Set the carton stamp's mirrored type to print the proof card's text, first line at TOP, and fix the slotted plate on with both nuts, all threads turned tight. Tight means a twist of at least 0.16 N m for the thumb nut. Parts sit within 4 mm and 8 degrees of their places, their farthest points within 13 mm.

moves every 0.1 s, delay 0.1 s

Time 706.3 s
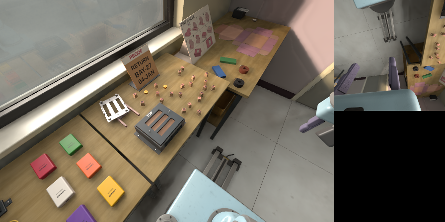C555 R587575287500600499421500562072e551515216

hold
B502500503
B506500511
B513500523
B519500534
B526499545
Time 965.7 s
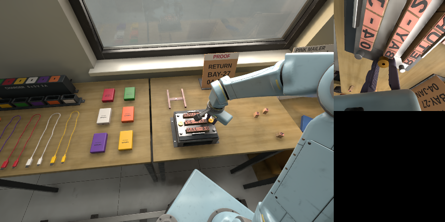C555 R553638333500600500436500577022e571529279

R506500500500557500504
R506500498500559500500
R506500497500557501500
R505500497500553501500
R504499497500546500510e492498497
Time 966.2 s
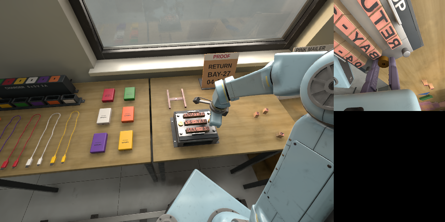C555 R556638333500600500535500594022e563528278

R503499498500527500505
R502500500500506500500
R499500502500482500500
R497500504500463500500
R496500503500450500500
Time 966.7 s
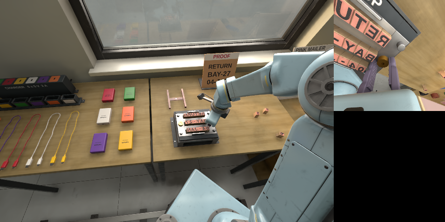C555 R556638333500600500548500588027e562527278

R494501503500443499500
R493500502500441499500
R493500500500442500500
R494500498500446500500
R495500498500455500492
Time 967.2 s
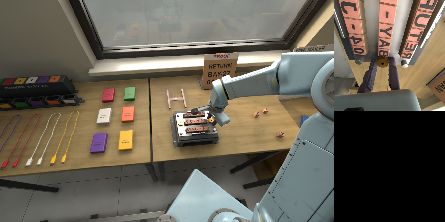C555 R553638334500600500447500585027e568529279

R497500498500474500500
R501500499500494500500
R503500500500518500500
R504500501500537500492e493499500
R505500500500550500500e491498499
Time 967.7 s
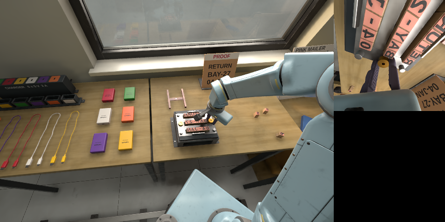C555 R553638333500600500436500577022e570529279

R506500500500557500500
R506500498500559500504
R506500497500559500500
R505500496500553500500
R504500496500545500510
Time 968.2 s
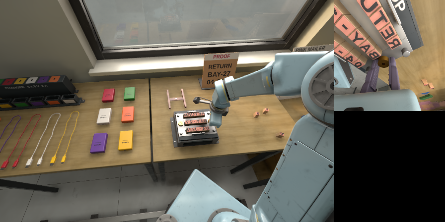C555 R556638333500600500536500593022e564528278

R503500498500526500504
R501500500500506500500
R499500502500482500500
R497500504500463500500
R496500504500450500500
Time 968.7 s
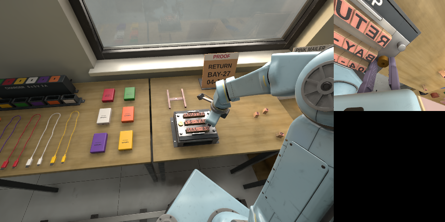C555 R556638333500600500548500588026e561527278

R494500503500444500500e517503503
R493500501500442500500
R493500500500441500500
R494500499500447499500
R495500498500456499492
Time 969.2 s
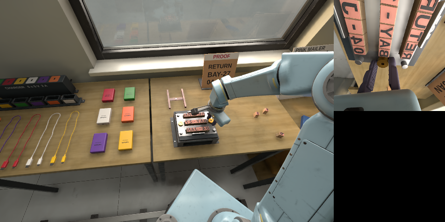C555 R553638334500600500440500580026e570529279

R498500498500473500500
R501500498500494500500
R503500500500518500500
R504500500500537500500
R505500500500550500500
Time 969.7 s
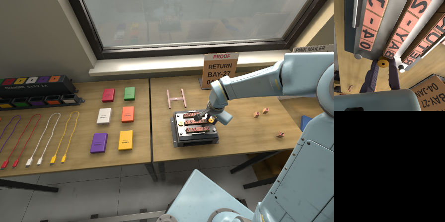C555 R553638333500600501442500582023e569529279

R506500500500558501492e489498499
R506500498500561501500e489498498
R506500497500560500500e487498497
R505500496500555500500e487498497
R504500496500546501500
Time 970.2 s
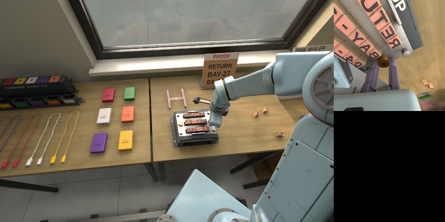C555 R556638333500600500535500594022e564528278

R502500497500528500500
hold
hold
hold
R501500500500500500510
R501500501500497500505
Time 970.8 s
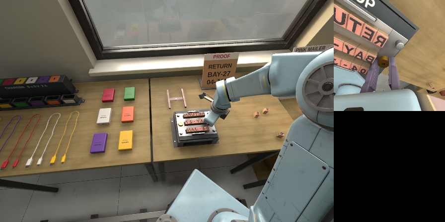C555 R556638332500600500564500577022e561527277

R500500502500482500500
R497500503500464500500
R496500503500451500500
R494500503500443499500
R493500502500441499500
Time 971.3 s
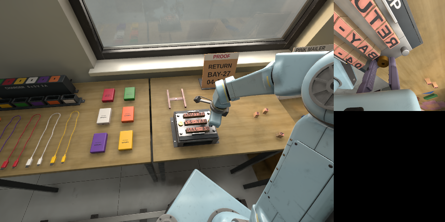C555 R556638333500600500521500598027e564528278

R493500500500441500500
R494500499500447500500
R495500498500455499491
R498500498500473499500
R501500498500494500500
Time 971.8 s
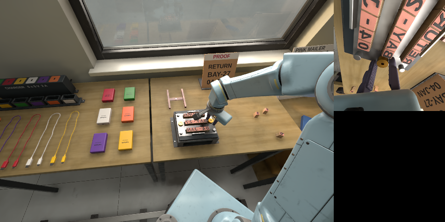C555 R552638333500600500425500566023e571529279

R503500500500518500500
R504500501500537500492e494499500
R505500501500550501500
R506500500500557501500
R506500498500559500500
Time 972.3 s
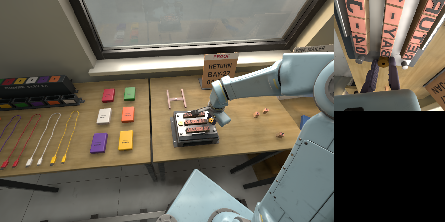C555 R554638333500600500461500592022e569529279

R506500497500559500500
R505500496500553501500
R504500496500546501510
R503500498500527500504
R501500500500506500500
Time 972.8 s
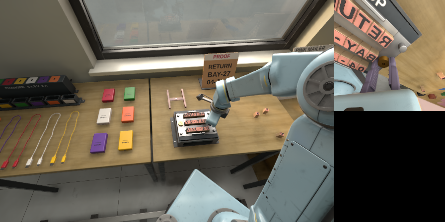C555 R556638332500600500558500582024e561527278

R499500502500482500500
R497500503500463500500
R496500503500451500500e515502503
R494500503500444500500e517503503
R494500502500441499500e516503503
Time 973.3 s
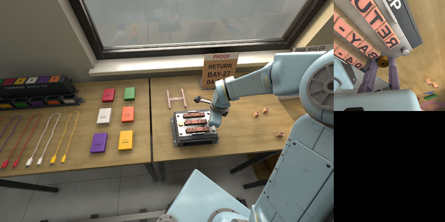C555 R556638333500600500521500598026e564528279

R493500500500442499500
R494500499500447500500
R495500498500456500492
R498500498500474500500
R500500498500494500500
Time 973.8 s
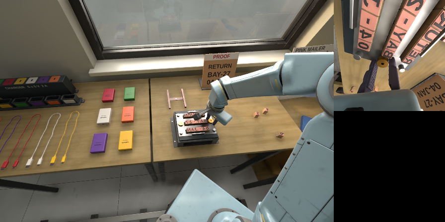C555 R552638333500600500428500569024e571529279

R502500500500518500500
R504500501500537500492
R505500501500550500500
R506500500500556500500
R506500498500559500504
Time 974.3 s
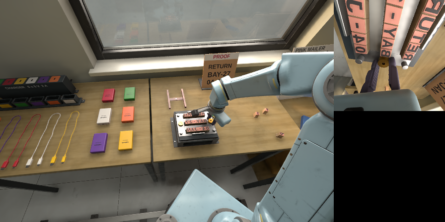C555 R554638333500600500461500592022e568529279

R506500497500559501500e489498497
R505500496500554501500e491498497
R504500496500545500510e491498497
R503500498500526500504
R501500500500506500500
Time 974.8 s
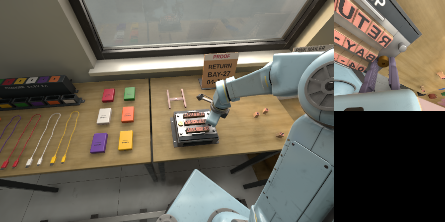C555 R556638332500600500558500582029e562527278

R499500502500482500500
R497500503500463500500
R496500503500451500500
R494500503500443500500
R493500502500441499500
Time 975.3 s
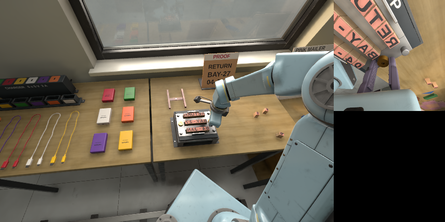C555 R556638333500600500521500598026e564528278

R493500500500442499500
R494500499500447500500
R495500498500456500492
R498500498500473500500
R500500498500493500500
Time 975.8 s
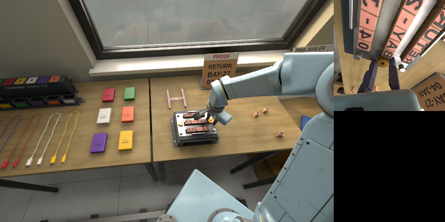C555 R552638333500600500429500570025e571529279

R503500500500518500492
R504500501500537500500
R505500501500550500500e491498499
R506500500500556500504
R506500499500559501500
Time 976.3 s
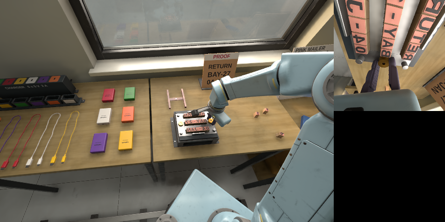C555 R554638333500600500472500596022e567528279

R506500498500558501500
R505500497500553500500
R504500497500545500510
R503500498500526500506
R502499500500506500500
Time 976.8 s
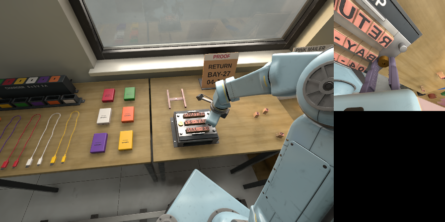C555 R556638332500600500561500579031e560527278

R500500502500483500500
R497500504500463500500
R495500504500450500500
R494500503500443500500e517503503
R493500501500441500500e517503503
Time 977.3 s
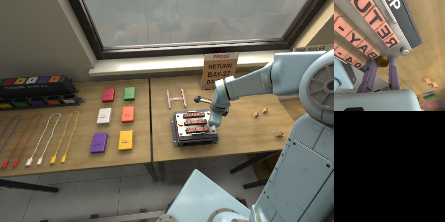C555 R556638333500600500521500598027e564528279

R493500500500442500500e515503502
R493500499500447499500e512503501
R495500498500457499491
R498500498500474500500
R501500499500493500500
